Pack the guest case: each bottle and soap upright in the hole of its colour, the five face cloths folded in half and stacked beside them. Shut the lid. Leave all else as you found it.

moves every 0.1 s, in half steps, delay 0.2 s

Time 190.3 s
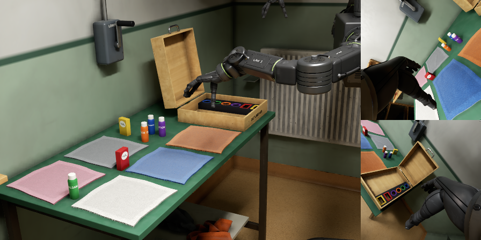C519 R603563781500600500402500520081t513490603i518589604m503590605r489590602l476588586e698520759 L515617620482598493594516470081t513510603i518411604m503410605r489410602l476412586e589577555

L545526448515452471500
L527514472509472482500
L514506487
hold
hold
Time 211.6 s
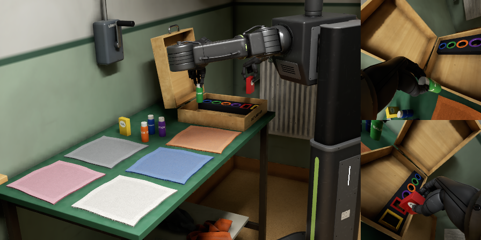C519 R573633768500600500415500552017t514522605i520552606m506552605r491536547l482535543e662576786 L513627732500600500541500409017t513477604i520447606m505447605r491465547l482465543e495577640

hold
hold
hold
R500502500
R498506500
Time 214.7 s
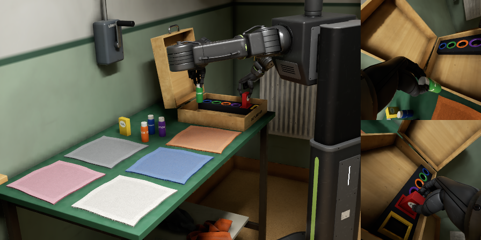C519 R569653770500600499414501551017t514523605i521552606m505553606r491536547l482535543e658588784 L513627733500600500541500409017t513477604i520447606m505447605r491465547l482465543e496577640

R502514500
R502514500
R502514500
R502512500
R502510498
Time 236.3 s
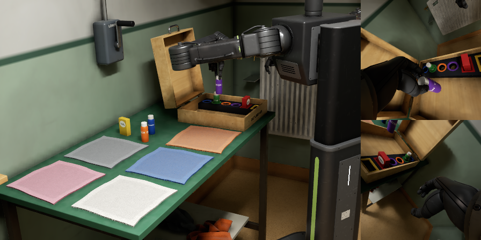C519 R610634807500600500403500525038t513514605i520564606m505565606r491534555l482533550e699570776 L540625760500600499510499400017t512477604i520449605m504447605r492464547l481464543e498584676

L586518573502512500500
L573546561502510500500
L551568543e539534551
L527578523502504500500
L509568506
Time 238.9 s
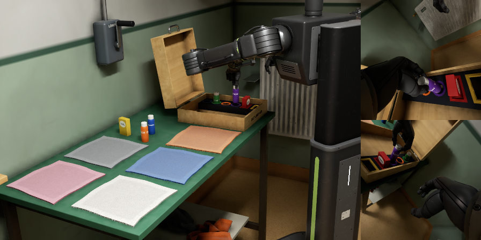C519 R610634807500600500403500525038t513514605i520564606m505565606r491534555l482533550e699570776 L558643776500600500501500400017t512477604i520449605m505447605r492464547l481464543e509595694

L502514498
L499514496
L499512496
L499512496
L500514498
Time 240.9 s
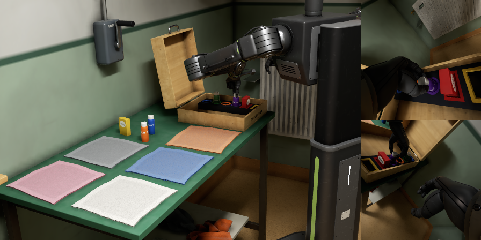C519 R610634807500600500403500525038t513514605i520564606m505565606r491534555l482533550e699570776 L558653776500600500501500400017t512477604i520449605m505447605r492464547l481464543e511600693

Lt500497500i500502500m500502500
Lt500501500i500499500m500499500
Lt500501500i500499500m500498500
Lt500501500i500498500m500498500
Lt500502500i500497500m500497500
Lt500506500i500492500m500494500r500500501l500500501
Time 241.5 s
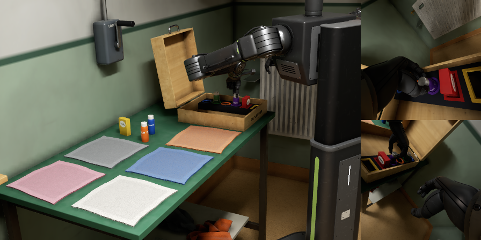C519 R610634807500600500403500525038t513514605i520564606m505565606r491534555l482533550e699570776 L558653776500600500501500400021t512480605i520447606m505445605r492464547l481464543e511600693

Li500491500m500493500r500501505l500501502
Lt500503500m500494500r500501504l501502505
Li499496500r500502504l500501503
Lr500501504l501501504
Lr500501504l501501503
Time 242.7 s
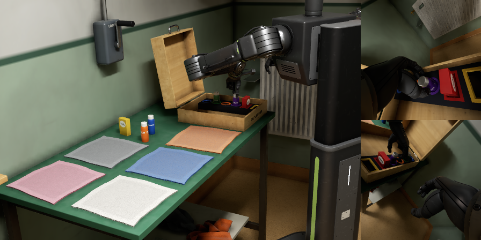C519 R610634807500600500403500525038t513514605i520564606m505565606r491534555l482533550e699570776 L558653776500600500501500400035t512485605i520437606m505437605r492467556l482467550e511600693

L500460498
L495444495e489466506
L479432478500498500500
L457432460500494500500t500501500i500499500m500499500
L434450438500492500500
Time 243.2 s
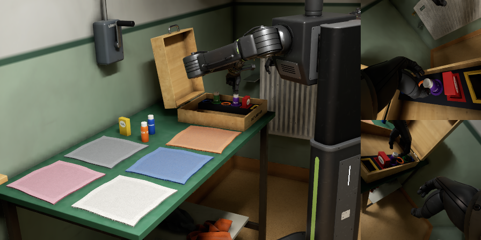C519 R610634807500600500403500525038t513514605i520564606m505565606r491534555l482533550e699570776 L557643774500600500502500400035t512485605i520437606m505437605r492467556l482467550e508595693

L420472424500490500500t500502500i500498500m500498500
L410486416498488500500
L409494412498488500500t500502500
L407494413498488500500m500499500e465474389
L407496413500488500500i500499500m500499500e473470387
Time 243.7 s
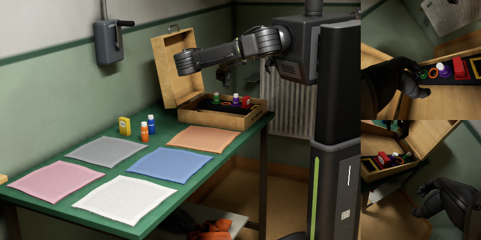C519 R610634807500600500403500525038t513514605i520564606m505565606r491534555l482533550e699570776 L542638761500600500509500400039t512486605i520435606m505435605r492467556l482467550e499590676

L407496414500488500500e480466388
L407496414500488500500t500501500i500498500m500499500
L406496417498488500500
L402498420498488500500t500501500m500499500
L399500424498486500500
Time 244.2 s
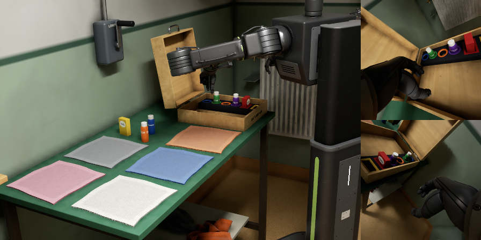C519 R610634807500600500403500525038t513514605i520564606m505565606r491534555l482533550e699570776 L520638742500600500518500402042t512488605i520433606m505433605r492467556l482467550e495584652

L396502429500486500500t500501500m500499500
L393502436500486500500
L392504438500486500500
L389506443500486500500
L387508447500486502500
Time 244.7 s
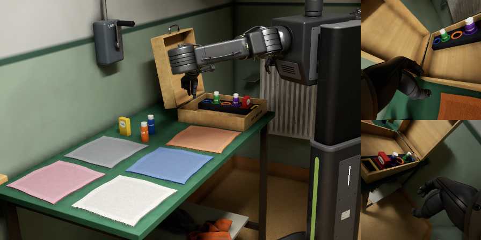C519 R609634807500600500403500525038t513514605i520564606m505565606r491534555l482533550e699570776 L501638729501600500526500403043t512489605i520433606m505433605r492467556l482467550e497578633

L386508449500486502500
L385510454500484502500
L385510454500484500500
L387510455500484500500
L398508459500488502500
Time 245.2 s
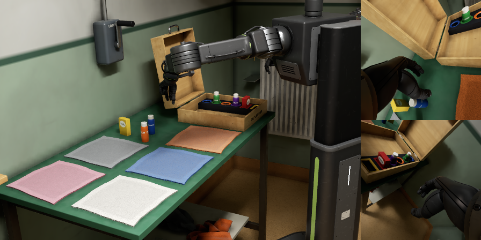C519 R609634807500600500403500525038t513514605i520564606m505565606r491534555l482533550e699570776 L475641718501600500537500407043t512489605i520433606m505432605r492467556l482467550e499575627

L416506466500490502500
L440504475500492502500
L462502483
L480500492
hold
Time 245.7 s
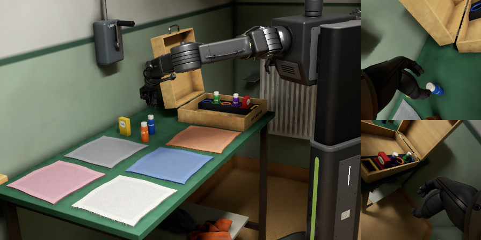C519 R609634807500600500403500525038t513514605i520564606m505565606r491534555l482533550e699570776 L460642713501600501543500410043t512489605i520433606m505432605r492467556l482467550e499575627

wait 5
L504498499
hold
L504500499
hold
hold
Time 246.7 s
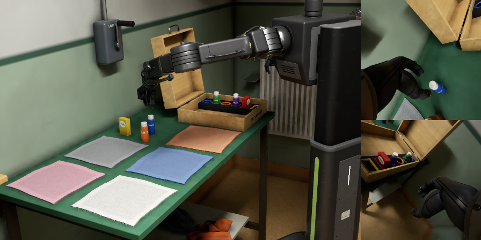C519 R609634807500600500403500525038t513514605i520564606m505565606r491534555l482533550e699570776 L459642713500600500543500410043t512489605i520433606m505432605r492467556l482467550e499575627

hold
L502502500
L502506500m500501500
L502516500
L502524500t501499500i500501500
L502538500m500501500
L502546500
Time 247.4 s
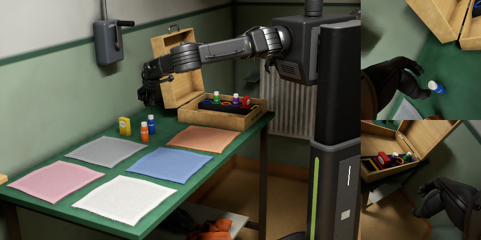C519 R609634807500600500403500525038t513514605i520564606m505565606r491534555l482533550e699570776 L459644713500600500543500410043t512489605i520433606m505433605r492467556l482467550e499576628

L502546500t500495499i500503499m500503499r500500499l500500499
L502538500t500499500i500501500m500501500r500499500l500501500
L502528500l500501500
L502518500l500500501
L502510498
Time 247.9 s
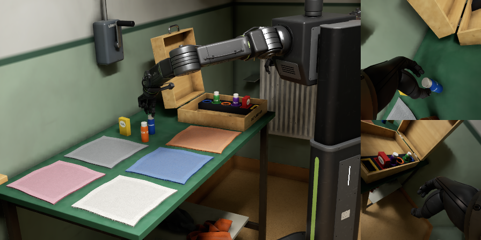C519 R609634807500600500403500525038t513514605i520564606m505565606r491534555l482533550e699570776 L459653713500600500543500410038t513486604i520435605m505435605r492466555l482467550e498579630

Lr500501500l500499500
hold
hold
hold
L502498500t500495500i500506500m500505500
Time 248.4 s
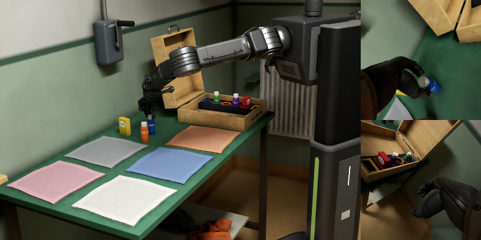C519 R609634807500600500403500525038t513514605i520564606m505565606r491534555l482533550e699570776 L459655713500600500543500410040t513487605i520435606m505435605r492467556l482467550e498579631

Le497492505
Lt500495500i500506500m500505500
Lt500495500i500506500m500505500
Lt500495500i500506500m500505500
Lt500495500i500506500m500505500
Lt500495500i500506500m500505500
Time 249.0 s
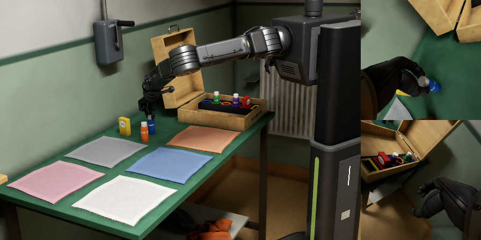C519 R609634807500600500403500525038t513514605i520564606m505565606r491534555l482533550e699570776 L459655713500600500543500410024t513480605i520444606m505442605r492467556l482467550e498578631

Lt500495500m500505500
Lt500500499i500501500m500503500
Lt500493498i500505498m500502499
Lt501487496i499507497m500504497r500500498l500500498
Lt502482495i499509497m499506497l501500498
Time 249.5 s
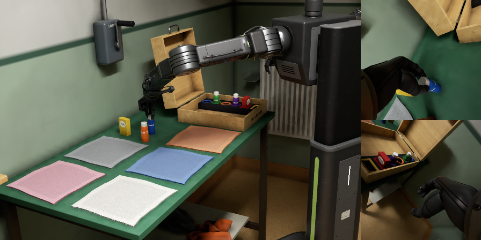C519 R609634807500600500403500525038t513514605i520564606m505565606r491534555l482533550e699570776 L459654713500600500543500410020t513479605i520447606m505446606r492467556l482467550e498578631

Lr500500497
Ll501500498
Lr500500498
Lm500507497r500500498l500500498
hold
Li498509497r500500498l500500498
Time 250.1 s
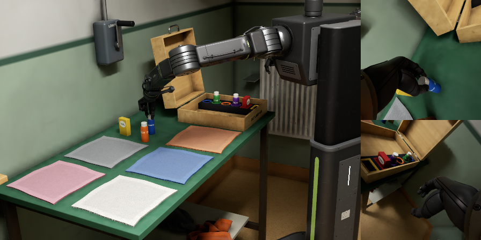C519 R609634807500600500403500525038t513514605i520564606m505565606r491534555l482533550e699570776 L459655713500600500543500410017t513477604i521448606m505446605r492467552l483467547e498578631

hold
L502490500r500500498l500500498
L502480500
L502458500
L502438498r500499499l500499499
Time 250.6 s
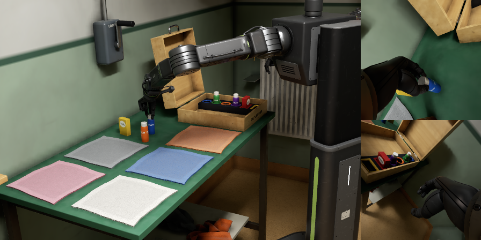C519 R609634807500600500403500525038t513514605i520564606m505565606r491534555l482533550e699570776 L459653713500600500543500410017t513477604i521448606m505447605r492467549l482467544e498578631

L502412498
L506392499
L519384504
L537390513r499499499l500499499
L566416525500502500500
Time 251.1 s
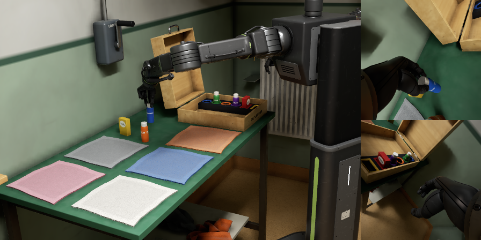C519 R609634807500600500403500525038t513514605i520564606m505565606r491534555l482533550e699570776 L460636713500600500543500410017t513477604i521448606m505447605r492466548l482466543e500574626

L591446535498504500500
L608474542498506500500
L617488544500506500500
L619494545500506498500r500499500
L618494548502506498500
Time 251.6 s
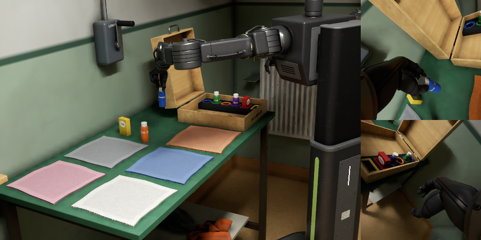C519 R609634807500600500403500525038t513514605i520564606m505565606r491534555l482533550e699570776 L480625721499600500540500409017t513477604i521448606m505447605r491465547l482465543e500572625

L615496553500506498500
L610498562500506500500
L604498571500506500500
L596498583502508500500e479520600
L584498593e484522615
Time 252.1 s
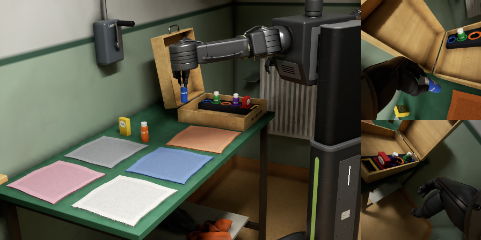C519 R609634807500600500403500525038t513514605i520564606m505565606r491534555l482533550e699570776 L502625734500600499537500407017t513477604i521448606m505447605r492464547l482465543e496576636

L571498602502506500500e490520622
L558498609500506500500
L549500615500506500500
L540500618500506500500
L532500620502506500500
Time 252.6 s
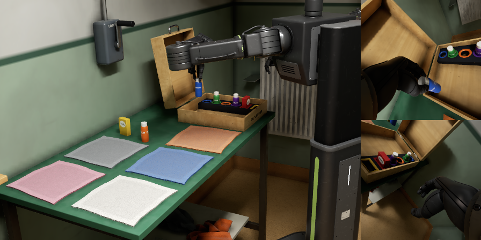C519 R609634807500600500403500525038t513514605i520564606m505565606r491534555l482533550e699570776 L515625756500600499532499405017t513477604i521448606m505447605r492464547l482465543e494580661

L528500621502506500500
L528500621
L526502621502504500500
L525506617502504502500
L523530604502506502500e553512593
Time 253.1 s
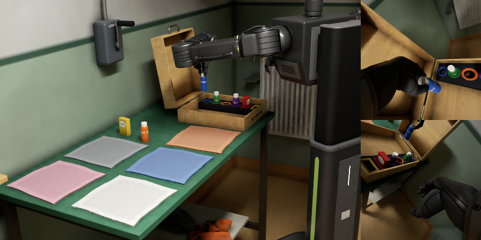C519 R610634807500600500403500525038t513514605i520564606m505565606r491534555l482533550e699570776 L521625779501600499529499404017t513477604i521448606m505447605r492464547l482465543e501583685

L518558582e552524577
L510574551e538528545
L502576522
L499560504
L497544496
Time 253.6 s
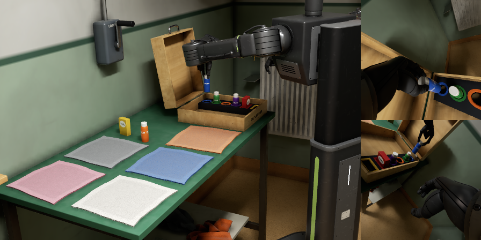C519 R610634807500600500403500525038t513514605i520564606m505565606r491534555l482533550e699570776 L525636795500600499527499404017t513477604i521448606m505447605r492464547l482465543e510587700

L497524496i498510497m501506498
hold
hold
hold
hold
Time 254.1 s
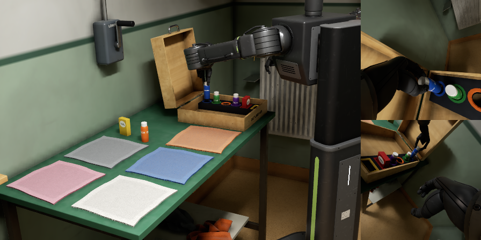C519 R610634807500600500403500525038t513514605i520564606m505565606r491534555l482533550e699570776 L524642795500600500527500404017t513477604i520448606m506446605r492464547l482465543e511590700

hold
hold
hold
L497498496
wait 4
L502500498
L502502498
L502506498
L502510498
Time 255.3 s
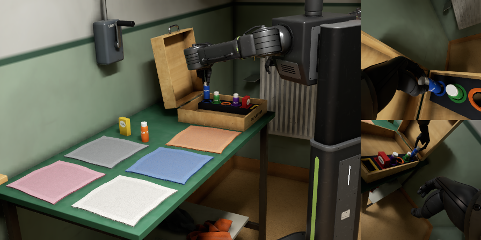C519 R610634807500600500403500525038t513514605i520564606m505565606r491534555l482533550e699570776 L524642795500600500527500404017t513477604i520448606m506446605r492464547l482465543e511590699

L502512498
L502514498
L502514498
L502514498
L499514496
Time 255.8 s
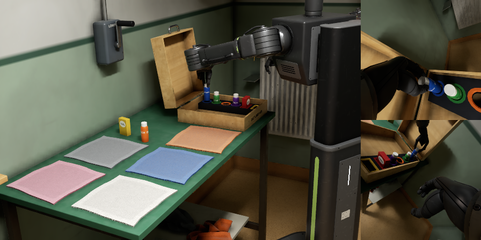C519 R610634807500600500403500525038t513514605i520564606m505565606r491534555l482533550e699570776 L524645795500600500527500404017t513477604i520448606m506446605r492464547l482465543e511591700

L499514496
L499512496t503485495
L502512498
L502514498
L500514498
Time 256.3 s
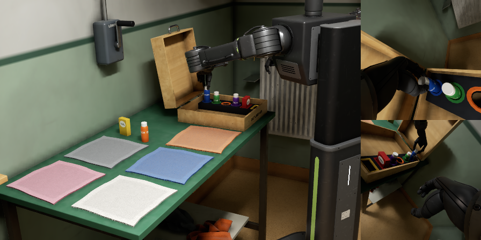C519 R610634807500600500403500525038t513514605i520564606m505565606r491534555l482533550e699570776 L524648795500600500527500404017t513477604i520448606m506446605r492464547l482465543e512593700

L499514496
L499514496
L499514496
L499512496
L501510496
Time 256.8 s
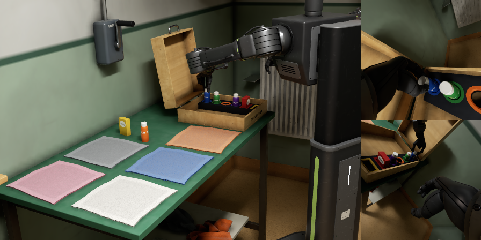C519 R610634807500600500403500525038t513514605i520564606m505565606r491534555l482533550e699570776 L524651795500600500527500404017t514477604i520448606m506447605r492464547l482465543e513595700

hold
hold
L500500498
hold
hold
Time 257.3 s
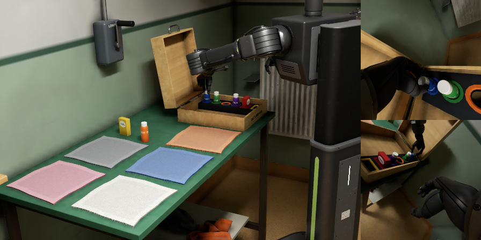C519 R610634807500600500403500525038t513514605i520564606m505565606r491534555l482533550e699570776 L524653795500600500527500404017t514477604i520448606m506447605r492464547l482465543e513595700

Lt501486496
Lt501493499i499505499m500503499
Lt500501500i500499500m500499500
hold
Lt500501500i500498500m500498500
Lt500501500i500498500m500498500
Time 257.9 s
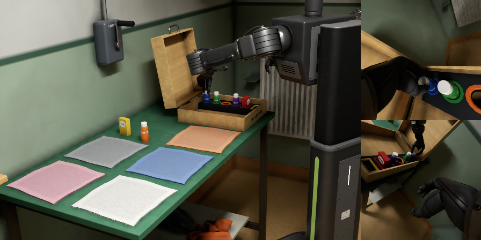C519 R610634807500600500403500525038t513514605i520564606m505565606r491534555l482533550e699570776 L524653795500600500527500404020t514479605i521447606m506446605r492464547l482465543e513595700

Lt500503500i500497500m500496500
Lt500507500i500490500m500492500r500501503l500501501
Lt500505500i499492500l500502505
Lt499503500i499494499r500502504l500501503
Lm499499500r500501505l501502503
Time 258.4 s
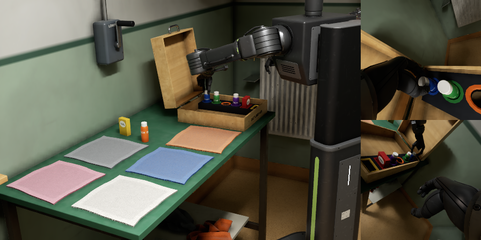C519 R610634807500600500403500525038t513514605i520564606m505565606r491534555l482533550e699570776 L524653795500600500527500404033t513484605i520438606m506438605r492465549l482466544e513595700

Ll501501504
hold
Lr500500502
hold
hold
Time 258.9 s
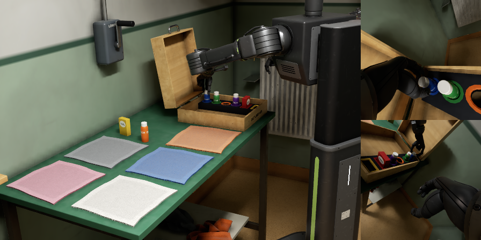C519 R610634807500600500403500525038t513514605i520564606m505565606r491534555l482533550e699570776 L524653795500600500527500404036t513485605i520437605m505437605r492466555l482468550e513595700

L499490496
L499480496
L499462496
L501444494m500499500
L495432475500498500500
L490432449500496500500t500501500i500499500e461466459
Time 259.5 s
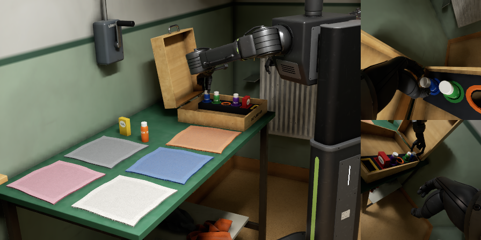C519 R610634807500600500403500525038t513514605i520564606m505565606r491534555l482533550e699570776 L524648795500600500527500404036t513485605i520437605m505437605r492467555l482468550e512593700

L482448418500494500500
L477470396500492500500i500499500m500499500
L473486385500492500500t500501500
L472494381500490498500t500502500i500499500m500498500
L472496379498490498500m500499500
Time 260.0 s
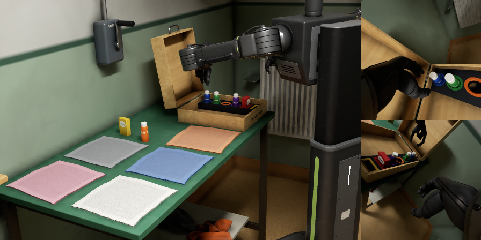C519 R610634807500600500403500525038t513514605i520564606m505565606r491534555l482533550e699570776 L521639782500600501530501405037t512485605i520436605m505436605r492467555l482468550e502589686

L474496379498490498500i500498500m500499500
L474496381498492500500
L472496381498492500500t500501500m500499500
L468496382498492498500e486472389
L462498383498490498500t500501500i500499500m500499500e492468387
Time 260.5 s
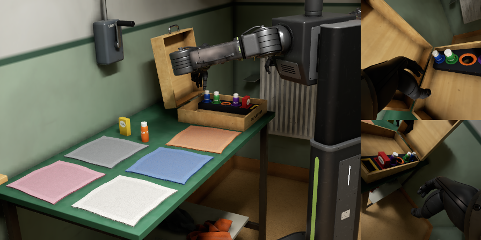C519 R610634807500600500403500525038t513514605i520564606m505565606r491534555l482533550e699570776 L515637756499600501537501407041t512487605i520434605m505434605r492467555l482468550e496587663

L453500387500490498500
L445502391500490500500t500501500m500499500
L438502394498490500500
L431504400498490500500
L424504407498490500500
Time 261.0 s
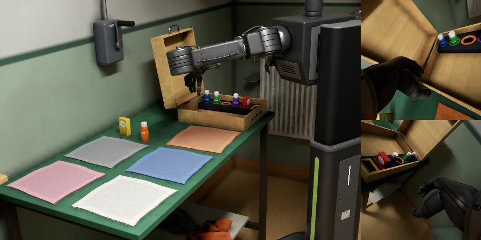C519 R609634807500600500403500525038t513514605i520564606m505565606r491534555l482533550e699570776 L507637736500600501543501410043t512488605i520433605m505433605r492467555l482468550e496580640

L418504414500490500500
L413506420500492500500
L407506425500492500500
L406508427500492500500
L404508427500490500500
